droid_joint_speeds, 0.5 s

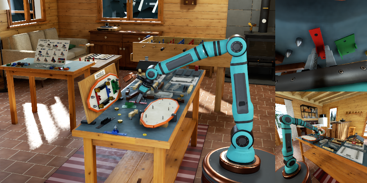R joints 21 3 112 -4 39 8, 704 -254 28, 38 -19 -91, 44 90 0, 21. Base. Camera 965 1904 735, -11 -95 -28, -99 12 0

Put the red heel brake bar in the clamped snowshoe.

[-0.20, -0.22, 0.01, -0.10, 0.22, 0.25, 1.00, 0.000, 0.000, 0.000]
